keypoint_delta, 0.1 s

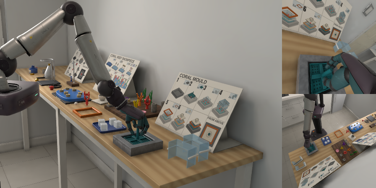R -4 507 1288, 8 100 3, 99 -8 -7, 26, tips 15 27 124, 24 68 125, 6 67 125, -10 41 63, -22 40 57. Base. Camera 573, 1 25 97, 100 -3 0

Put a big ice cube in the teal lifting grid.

R500483501t500500500i500500500m500500500r500500502l500500501 B500500500
